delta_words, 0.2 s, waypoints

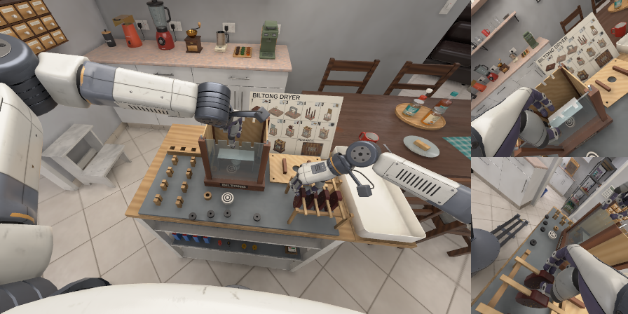R 236 547 306, 0 100 0, -99 0 11, 22, tips 15 28 124, 24 65 125, 6 65 125, -10 40 66, -22 39 60. L -4 399 415, 4 100 1, -20 2 -98, 33, tips 15 -22 124, 23 -71 126, 1 -69 125, -9 -38 65, -22 -40 54. Base. Head 6 50. Camera 692, 0 76 65, 100 0 0

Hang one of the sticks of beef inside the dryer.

R right 0 tipaway 0t500501499i500499500m500500500r500500500l500500499 L left 11 up 45 away 2 cw 2 open 6t500503500i500498500m503496500r499498501l500501504 B500500500
